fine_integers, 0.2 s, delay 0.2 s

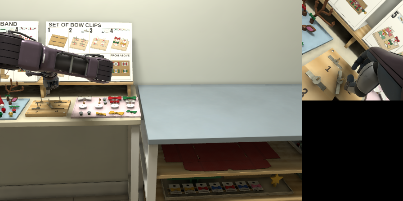R 444 0 71, 0 4 -100, 83 55 3, 6, tips 14 26 90, 15 53 92, 6 36 62, -8 34 55, -18 33 50. Base. Camera -618 -817 578, 88 28 -38, 31 -95 3
44422,25,7106,-14751,-27547,-607,570,1433,2618,9036,1481,5267,9199,567,3630,6203,-791,3415,5548,-1751,3305,4967,0,0,0

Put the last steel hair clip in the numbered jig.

44284,-111,7337,-18902,-24945,-263,567,1443,2549,9038,1477,5267,9194,566,3633,6216,-792,3415,5554,-1734,3307,4976,0,3,-1
